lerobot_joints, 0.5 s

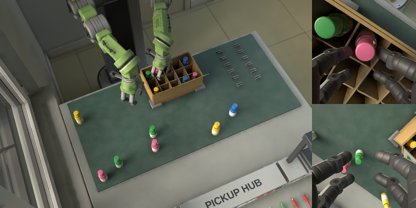R joints -7 16 66 35 109 161 -17, 583 -134 307, 0 -1 -100, -69 73 0, 31, tips 19 -23 146, 18 23 147, -18 23 147, -18 -23 147. L joints -20 -23 50 77 135 133 92, 404 65 105, -2 -6 -100, -50 87 -4, 32, tips 18 24 145, 18 -24 147, -18 -24 147, -18 22 147. Torso joints 815. Base. Camera 1333 -285 1647, -45 15 -88, 39 92 -4
{"right_j1.pos": -7.4, "right_j2.pos": 15.6, "right_j3.pos": 66.3, "right_j4.pos": 35.4, "right_j5.pos": 108.6, "right_j6.pos": 160.5, "right_j7.pos": -17.2, "right_grip.pos": 24, "right_thumb_x.pos": 18.7, "right_thumb_y.pos": -23.4, "right_thumb_z.pos": 146.5, "right_index_x.pos": 18.4, "right_index_y.pos": 23.4, "right_index_z.pos": 146.6, "right_middle_x.pos": -18.4, "right_middle_y.pos": 22.8, "right_middle_z.pos": 146.9, "right_ring_x.pos": -18.4, "right_ring_y.pos": -22.6, "right_ring_z.pos": 146.8, "left_j1.pos": -19.8, "left_j2.pos": -22.9, "left_j3.pos": 50.3, "left_j4.pos": 77.4, "left_j5.pos": 134.9, "left_j6.pos": 132.6, "left_j7.pos": 91.9, "left_grip.pos": 25, "left_thumb_x.pos": 18.5, "left_thumb_y.pos": 24.1, "left_thumb_z.pos": 145.4, "left_index_x.pos": 18.4, "left_index_y.pos": -24.0, "left_index_z.pos": 146.5, "left_middle_x.pos": -18.4, "left_middle_y.pos": -24.0, "left_middle_z.pos": 146.7, "left_ring_x.pos": -18.4, "left_ring_y.pos": 22.3, "left_ring_z.pos": 146.5, "t1.pos": 815.1, "forward.pos": 0.0, "left.pos": 0.0, "turn_left.pos": 0.0}

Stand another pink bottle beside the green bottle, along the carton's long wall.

{"right_j1.pos": -7.4, "right_j2.pos": 15.6, "right_j3.pos": 66.4, "right_j4.pos": 35.4, "right_j5.pos": 108.5, "right_j6.pos": 160.6, "right_j7.pos": -17.3, "right_grip.pos": 25, "right_thumb_x.pos": 18.7, "right_thumb_y.pos": -23.5, "right_thumb_z.pos": 146.4, "right_index_x.pos": 18.4, "right_index_y.pos": 23.4, "right_index_z.pos": 145.9, "right_middle_x.pos": -18.4, "right_middle_y.pos": 22.4, "right_middle_z.pos": 146.8, "right_ring_x.pos": -18.4, "right_ring_y.pos": -22.0, "right_ring_z.pos": 147.0, "left_j1.pos": -19.8, "left_j2.pos": -23.9, "left_j3.pos": 53.0, "left_j4.pos": 77.5, "left_j5.pos": 132.7, "left_j6.pos": 135.9, "left_j7.pos": 89.8, "left_grip.pos": 22, "left_thumb_x.pos": 18.5, "left_thumb_y.pos": 22.1, "left_thumb_z.pos": 146.0, "left_index_x.pos": 18.4, "left_index_y.pos": -21.6, "left_index_z.pos": 147.5, "left_middle_x.pos": -18.4, "left_middle_y.pos": -24.1, "left_middle_z.pos": 146.7, "left_ring_x.pos": -18.4, "left_ring_y.pos": 23.4, "left_ring_z.pos": 146.8, "t1.pos": 815.1, "forward.pos": 0.0, "left.pos": 0.0, "turn_left.pos": 0.0}
